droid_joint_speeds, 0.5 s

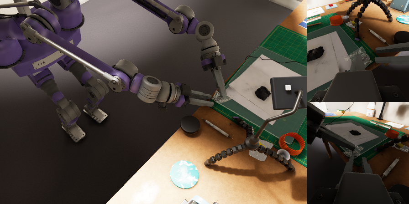R joints -17 60 98 60 32 -73, 764 188 24, 62 68 -39, 74 -67 0, 22. L joints 14 52 97 53 44 -67, 785 250 29, 73 -37 -57, -45 -89 0, 0. Torso joints 161. Camera 978 -349 762, -40 43 -81, 74 67 0

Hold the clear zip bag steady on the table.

[0.00, 0.02, 0.01, 0.00, 0.00, 0.00, 0.72, 0.00, 0.00, 0.00, 0.00, 0.00, 0.00, 0.97, 0.000]
